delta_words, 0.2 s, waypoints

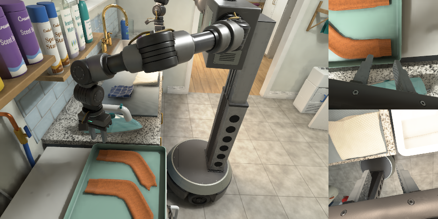R -23 453 1378, -1 99 -17, 1 17 99, 50. L -232 563 537, 0 100 0, -95 0 32, 40. Base. Camera 681, 3 61 80, 100 -5 0

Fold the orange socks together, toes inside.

R left 1 L left 1 away 1 tipaway 0 B500500501
